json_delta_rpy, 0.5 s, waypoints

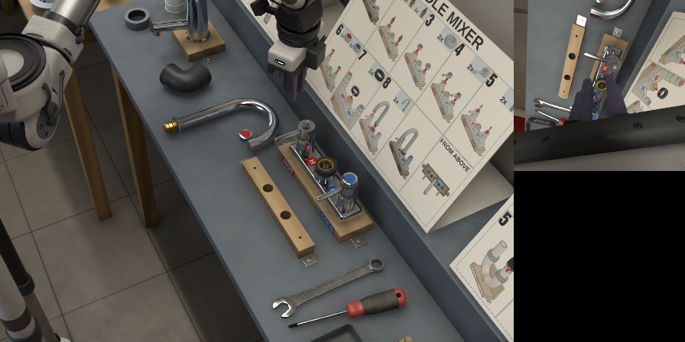R 682 -107 219, 0 1 -100, 84 54 0, 18. Base. Camera 214 -896 1108, 29 57 -77, 90 -45 0

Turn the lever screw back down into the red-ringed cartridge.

{"arm": {"position": {"x": -3.1, "y": -0.7, "z": -18.5}, "rotation": {"roll": 0.0, "pitch": -0.1, "yaw": 60.8}}, "base": {"forward": -0.6, "left": 0.2, "turn_left": 0.0}}
